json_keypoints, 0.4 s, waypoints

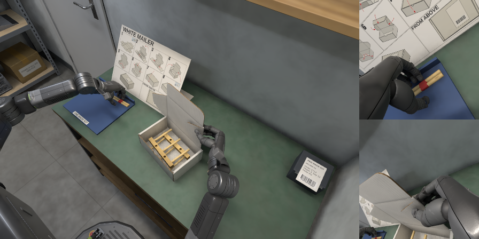R 610 -125 195, 13 96 -26, 99 -14 0, 2, tips 16 38 124, 21 55 125, 5 55 124, -12 57 120, -27 54 109. L 594 345 31, 3 0 -100, -100 -3 -3, 36, tips 15 -22 124, 21 -71 125, 4 -75 125, -13 -70 122, -28 -72 109. Base. Camera 221 -351 862, 46 38 -81, 64 -77 0
{"right": {"points": [594.4, -240.2, 225.6, 599.2, -123.8, 194.8, 620.9, -126.8, 194.8], "thumb": [15.7, 38.3, 123.7], "index": [21.2, 55.1, 125.5], "middle": [4.8, 55.3, 123.7], "ring": [-12.0, 56.8, 119.7], "little": [-27.1, 54.2, 109.1]}, "left": {"points": [590.2, 344.7, 151.4, 566.2, 344.5, 30.5, 622.3, 346.0, 32.4], "thumb": [14.8, -21.6, 124.5], "index": [20.6, -70.7, 125.5], "middle": [3.6, -74.8, 125.3], "ring": [-12.9, -69.7, 122.0], "little": [-27.6, -72.1, 108.9]}, "base": [0.0, 0.0, 0.000]}

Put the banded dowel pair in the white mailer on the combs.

{"right": {"points": [595.2, -239.8, 224.3, 601.0, -123.6, 193.5, 620.9, -126.3, 193.4], "thumb": [13.7, 47.1, 120.6], "index": [20.6, 48.6, 123.2], "middle": [4.8, 52.5, 122.6], "ring": [-12.2, 58.2, 120.7], "little": [-27.0, 54.1, 109.1]}, "left": {"points": [591.5, 345.0, 141.7, 570.1, 344.3, 21.7, 613.1, 345.4, 21.7], "thumb": [14.8, -29.0, 124.5], "index": [20.6, -62.2, 125.5], "middle": [3.7, -69.9, 125.1], "ring": [-12.8, -59.9, 122.1], "little": [-27.7, -63.6, 108.9]}}
